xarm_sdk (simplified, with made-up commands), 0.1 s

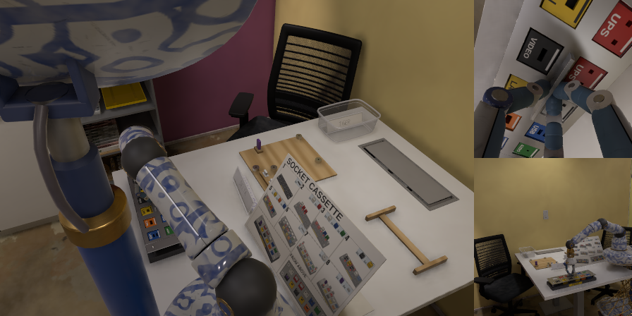R 598 249 72, -2 3 -100, 26 -96 -3, 0, tips 0 -11 146, 5 4 146, -5 4 145. Base. Camera -289 47 962, 76 -8 -64, -11 -99 -2
arm.set_servo_cartesian([598.0, 248.8, 71.6, -178.1, 0.9, 15.1])
arm.set_gripper_position(1)
arm.move_thumb(0.0, -10.9, 146.2)
arm.move_index(5.2, 4.2, 145.7)
arm.move_middle(-5.2, 4.4, 144.8)
base.move(0.0, 0.0, 0.0)

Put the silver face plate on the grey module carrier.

arm.set_servo_cartesian([597.1, 249.0, 69.3, -178.0, 0.9, 15.1])
arm.set_gripper_position(102)
arm.move_thumb(0.0, 9.3, 134.5)
arm.move_index(-18.2, -10.5, 125.9)
arm.move_middle(17.1, -9.9, 127.0)
